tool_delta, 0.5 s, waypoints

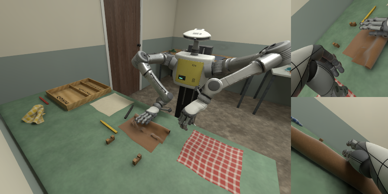R 26 595 647, -37 79 -49, -47 -62 -63, 39, tips 31 105 101, 28 154 105, 5 166 110, -19 156 105. L 232 466 536, 0 100 0, 88 0 47, 32, tips 15 -27 134, 25 -75 135, 6 -75 136, -11 -75 132. Base. Camera 1410, 1 50 87, 100 -3 0

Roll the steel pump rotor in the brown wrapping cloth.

R500499502500500500501t500500500i500500501 L500500500500500500499t500501500i500500500m500500500r500500500 B500500500
